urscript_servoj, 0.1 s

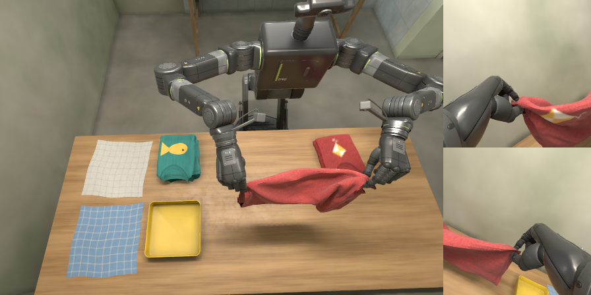R joints 118 58 -87 95 79 -59 46, 598 -253 401, 33 24 -91, 94 0 34, 0, tips 16 38 123, 16 55 124, 7 45 63, -10 43 56, -22 42 51. L joints 107 38 -74 98 55 -56 60, 609 81 439, 50 -36 -79, -81 14 -57, 0, tips 15 -39 123, 16 -56 125, 7 -45 63, -10 -43 56, -22 -42 51. Torso joints 267. Base. Camera 783 -318 1074, -42 1 -91, 4 100 -1
servoj([2.0542, 1.0070, -1.5250, 1.6510, 1.3725, -1.0257, 0.7955]) # right
rq_move(255) # right
set_thumb([0.016, 0.038, 0.123]) # right
set_index([0.016, 0.055, 0.124]) # right
set_middle([0.007, 0.045, 0.063]) # right
set_ring([-0.010, 0.043, 0.056]) # right
set_little([-0.022, 0.042, 0.051]) # right
servoj([1.8712, 0.6712, -1.2884, 1.7158, 0.9601, -0.9830, 1.0532]) # left
rq_move(255) # left
set_thumb([0.015, -0.039, 0.123]) # left
set_index([0.016, -0.056, 0.125]) # left
set_middle([0.007, -0.045, 0.063]) # left
set_ring([-0.010, -0.043, 0.056]) # left
set_little([-0.022, -0.042, 0.051]) # left
set_torso([0.267])
set_base([0.000, 0.000, 0.0000])

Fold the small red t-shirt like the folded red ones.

servoj([2.0536, 1.0140, -1.5234, 1.6517, 1.3759, -1.0231, 0.7912]) # right
set_thumb([0.016, 0.049, 0.119]) # right
set_index([0.018, 0.045, 0.120]) # right
set_ring([-0.010, 0.044, 0.056]) # right
set_little([-0.021, 0.041, 0.051]) # right
servoj([1.8741, 0.6654, -1.2890, 1.7168, 0.9565, -0.9876, 1.0570]) # left
set_thumb([0.016, -0.050, 0.119]) # left
set_index([0.019, -0.044, 0.121]) # left
set_ring([-0.010, -0.044, 0.056]) # left
set_little([-0.021, -0.041, 0.051]) # left
set_base([-0.020, -0.042, -0.0021])
